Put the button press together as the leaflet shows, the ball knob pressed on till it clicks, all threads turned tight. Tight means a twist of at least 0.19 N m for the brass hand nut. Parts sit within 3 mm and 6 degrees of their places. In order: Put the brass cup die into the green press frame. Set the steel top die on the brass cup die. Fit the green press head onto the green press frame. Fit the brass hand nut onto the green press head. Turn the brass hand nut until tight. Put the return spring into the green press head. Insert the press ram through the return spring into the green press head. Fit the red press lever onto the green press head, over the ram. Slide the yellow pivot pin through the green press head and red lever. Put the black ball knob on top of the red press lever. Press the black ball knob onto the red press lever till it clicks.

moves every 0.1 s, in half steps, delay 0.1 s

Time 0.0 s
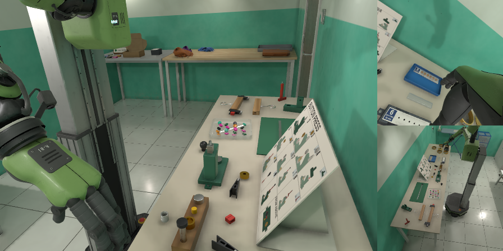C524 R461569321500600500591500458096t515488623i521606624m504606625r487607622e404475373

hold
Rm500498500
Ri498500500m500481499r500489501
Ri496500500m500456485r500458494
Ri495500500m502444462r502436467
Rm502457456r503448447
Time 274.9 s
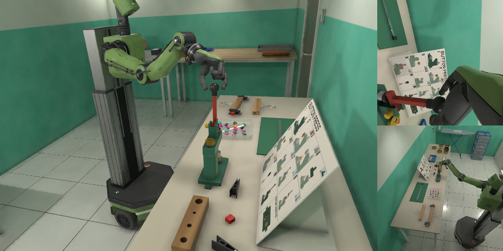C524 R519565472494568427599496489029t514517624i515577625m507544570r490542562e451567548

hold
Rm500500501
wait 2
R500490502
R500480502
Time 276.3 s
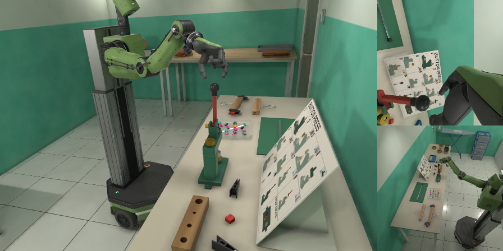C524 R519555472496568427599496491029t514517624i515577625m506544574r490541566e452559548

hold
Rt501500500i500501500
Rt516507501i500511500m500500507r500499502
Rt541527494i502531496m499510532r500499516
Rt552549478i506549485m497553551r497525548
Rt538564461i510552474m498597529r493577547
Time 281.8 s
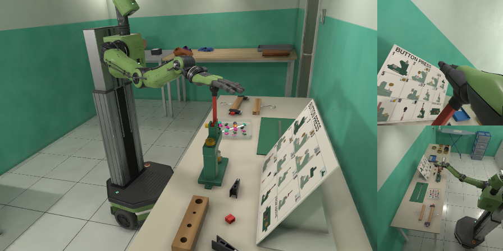C524 R526579464530587461554450432030t556604574i527643597m505654602r482645597e447572546

R498530496506502501500t499500500
R498522496
R501510494
R503496494t499500500
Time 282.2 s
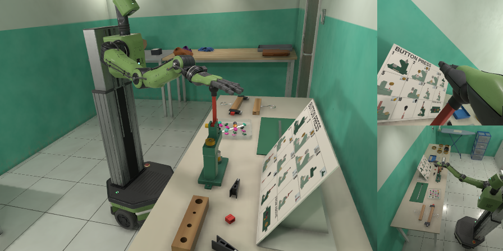C524 R525579464529588462554452431030t556604574i527643597m505654602r482645597e447572546

R504482496t498501500
R504482498
R502490502t500500501
Rt501500500
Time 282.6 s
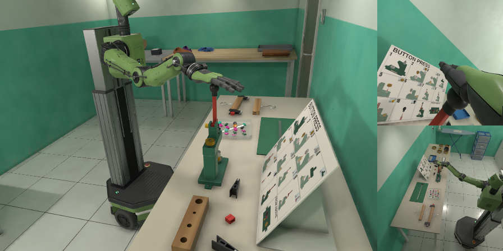C524 R525577463529588463554453430029t554604574i527643597m505654602r482645597e447569546

hold
R502500500t502499500
Rt499500500
R500496502498498502500t501500500
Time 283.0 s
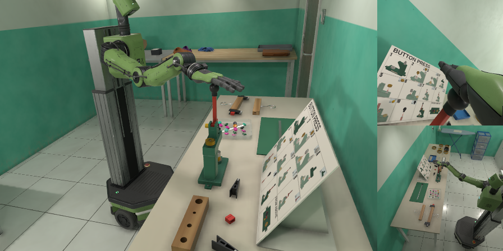C524 R525577463529588463554453430030t556604574i527643597m505654602r482645597e447569546

R498494504497496508500t499500500
R499490506491492515500
R497486510488486521500
R497482512485484528500
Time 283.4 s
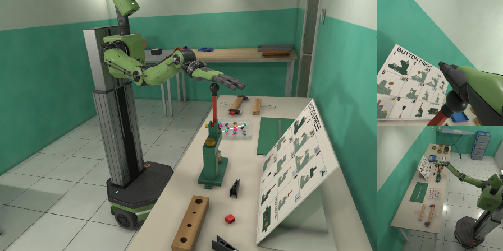C524 R525575464523589460562455436029t555604574i527643597m505654602r482645597e448568546

R497480512485482530500t501500500
R495478513485480530500
R495478513483480530500
R495478513483480530500
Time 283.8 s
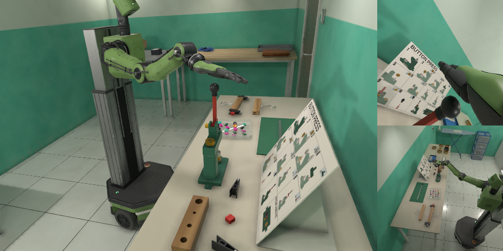C524 R524570467510587452579464451030t556604574i527643597m505654602r482645597e450565547

R495476513485480528500
R495474515485480528500
R495476515485478528500
R495474513483478528500
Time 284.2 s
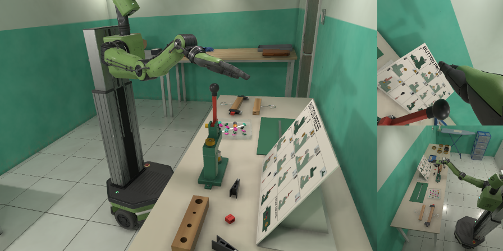C524 R522566469502583444590475465030t556604574i527643597m505654602r482645597e451562547

R493476513485478528500
R493474513485478528500
R495474513485478526500
R495478511488482521500
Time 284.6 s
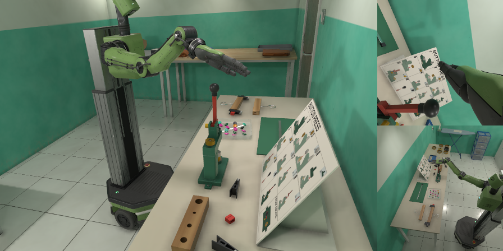C524 R521560471495574433599493485030t556604574i527643597m505654602r482645597e453558548

R497484506491488515500
R498492502495492509500
R500498502
hold
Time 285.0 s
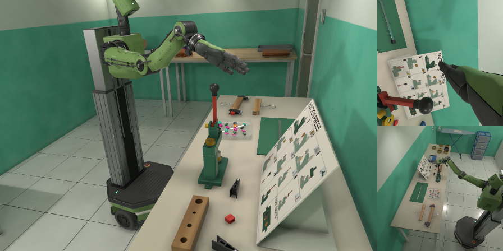C524 R520557472494571429600500492030t556604574i527643597m505654602r482645597e453556549

hold
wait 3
R498502498
hold
R498500500
